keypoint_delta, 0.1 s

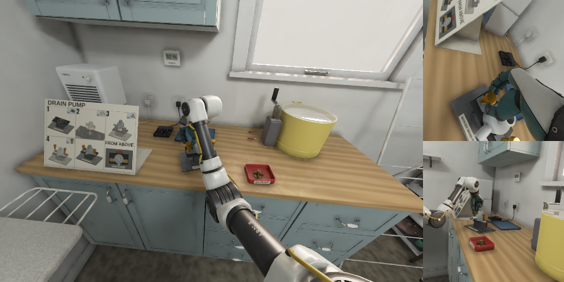R -83 380 555, 1 100 1, -75 0 67, 29, tips 14 24 124, 23 69 125, 6 68 125, -10 40 63, -22 39 57. Base. Head -32 28. Camera 504, 3 55 83, 100 -5 0

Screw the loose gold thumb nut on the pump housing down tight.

R502500500500500524494500474t500505500i501497500m500496500r500500503l500499503 B500500500
